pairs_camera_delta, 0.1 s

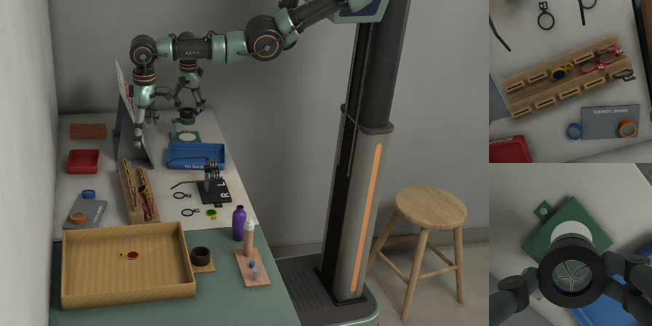R -195 -181 2199, -6 87 50, 89 28 -37, 46, tips 0 -32 145, 12 32 147, -12 31 146. L -276 -89 1789, -5 87 50, -15 48 -86, 126, tips 0 75 145, 12 -74 147, -12 -74 147. Base. Camera 1065, 6 -87 -50

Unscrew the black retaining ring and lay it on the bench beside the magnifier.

R: position x=+0 y=+0 z=+1 rotation rx=+1.7 ry=-21.6 rz=-12.5 grip=-15 thumb thumb_x=+0 thumb_y=+21 thumb_z=-6 index index_x=+0 index_y=-18 index_z=-4 middle middle_x=+0 middle_y=-18 middle_z=-4 | L: position x=+0 y=+0 z=+0 | base forward=+0 left=+0 turn_left=+0.0
